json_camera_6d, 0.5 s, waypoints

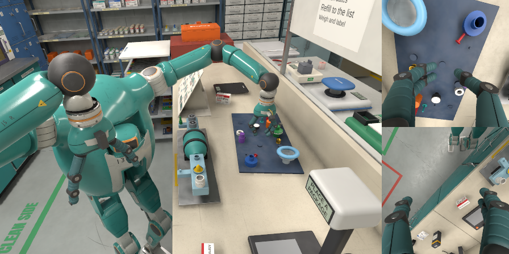R -187 110 525, 4 84 54, 66 -43 62, 126, tips 0 -75 146, 12 74 147, -12 74 147. L 307 24 1038, 4 83 56, -100 7 -3, 33, tips 0 25 145, 12 -24 147, -12 -24 147. Base. Camera 694, -5 -84 -54
{"right": {"position": [-0.187, 0.110, 0.525], "rotation": [-0.753, -0.330, 0.569, 0.657, -0.433, 0.618], "gripper": 0.126, "thumb": [0.000, -0.075, 0.146], "index": [0.012, 0.074, 0.147], "middle": [-0.012, 0.074, 0.147]}, "left": {"position": [0.307, 0.024, 1.038], "rotation": [0.059, 0.553, -0.831, -0.997, 0.066, -0.027], "gripper": 0.033, "thumb": [0.000, 0.025, 0.145], "index": [0.012, -0.024, 0.147], "middle": [-0.012, -0.024, 0.147]}, "base": [0.000, 0.000, 0.000]}

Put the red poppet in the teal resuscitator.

{"right": {"position": [-0.187, 0.110, 0.525], "rotation": [-0.753, -0.330, 0.569, 0.657, -0.433, 0.617], "gripper": 0.126, "thumb": [0.000, -0.075, 0.146], "index": [0.012, 0.074, 0.147], "middle": [-0.012, 0.074, 0.147]}, "left": {"position": [0.307, 0.024, 1.037], "rotation": [0.059, 0.553, -0.831, -0.997, 0.066, -0.027], "gripper": 0.033, "thumb": [0.000, 0.025, 0.145], "index": [0.012, -0.025, 0.147], "middle": [-0.012, -0.024, 0.147]}, "base": [0.016, -0.060, 0.002]}
